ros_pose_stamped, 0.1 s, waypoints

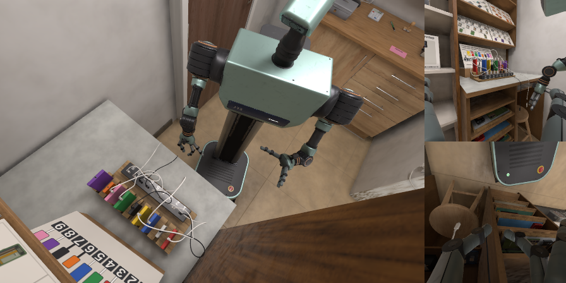R 153 -264 726, 32 6 -95, 8 99 9, 60, tips 0 -14 145, 12 104 128, -12 22 147. L 164 170 947, 56 -80 20, -81 -58 -5, 126, tips 0 96 132, 12 -103 128, -12 -103 128. Base. Camera 585 -99 1848, -44 -3 -90, -31 94 12
right_pose: {position: {x: 0.1532, y: -0.2645, z: 0.7261}, orientation: {x: 0.045, y: 0.985, z: 0.040, w: 0.161}}
right_gripper: {position: 0.0601}
right_thumb: {thumb_x: 0.0000, thumb_y: -0.0142, thumb_z: 0.1452}
right_index: {index_x: 0.0115, index_y: 0.1036, index_z: 0.1283}
right_middle: {middle_x: -0.0115, middle_y: 0.0223, middle_z: 0.1466}
left_pose: {position: {x: 0.1640, y: 0.1701, z: 0.9472}, orientation: {x: 0.553, y: -0.306, z: 0.695, w: 0.342}}
left_gripper: {position: 0.1261}
left_thumb: {thumb_x: 0.0000, thumb_y: 0.0961, thumb_z: 0.1324}
left_index: {index_x: 0.0115, index_y: -0.1033, index_z: 0.1280}
left_middle: {middle_x: -0.0115, middle_y: -0.1033, middle_z: 0.1280}
base: {forward: 0.0000, left: 0.0000, turn_left: 0.000}

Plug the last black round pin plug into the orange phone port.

right_pose: {position: {x: 0.1519, y: -0.2722, z: 0.7058}, orientation: {x: -0.025, y: 0.984, z: -0.001, w: 0.175}}
right_gripper: {position: 0.0607}
right_thumb: {thumb_x: 0.0000, thumb_y: -0.0148, thumb_z: 0.1451}
right_middle: {middle_x: -0.0115, middle_y: 0.0224, middle_z: 0.1466}
left_pose: {position: {x: 0.1644, y: 0.1696, z: 0.9472}, orientation: {x: 0.553, y: -0.306, z: 0.695, w: 0.342}}
left_thumb: {thumb_x: 0.0000, thumb_y: 0.0960, thumb_z: 0.1325}
left_index: {index_x: 0.0115, index_y: -0.1034, index_z: 0.1279}
left_middle: {middle_x: -0.0115, middle_y: -0.1034, middle_z: 0.1279}
base: {forward: -0.0002, left: 0.0000, turn_left: 0.000}
